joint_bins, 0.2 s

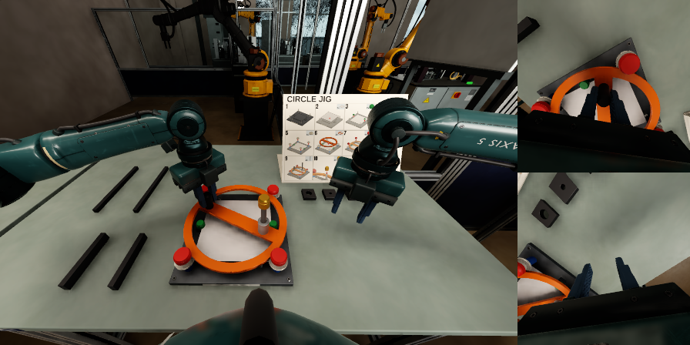R joints 108 55 -98 123 -78 90 -82, 368 -200 954, 0 0 -100, -51 -86 0, 43. L joints 91 38 -83 108 93 -97 118, 425 133 936, 0 0 -100, 75 -67 0, 22. Torso joints 323. Base. Head 0 38. Camera 115 1 1263, 79 0 -61, 0 -100 0

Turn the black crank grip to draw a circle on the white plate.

129 128 128 128 129 128 128 100 132 113 123 107 128 131 71 48 127 128 128 128 128 128
